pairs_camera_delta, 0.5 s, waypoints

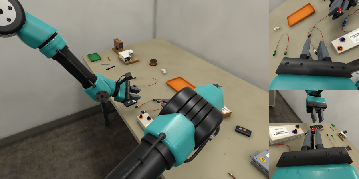R 131 60 767, -94 -17 28, 21 -97 12, 9. L 10 24 817, 87 23 43, 1 88 -47, 25. Camera 600, -4 -81 -59

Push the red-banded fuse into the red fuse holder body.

R: grip=-9 | L: position x=-79 y=-24 z=+97 rotation rx=-22.6 ry=-18.5 rz=-15.5
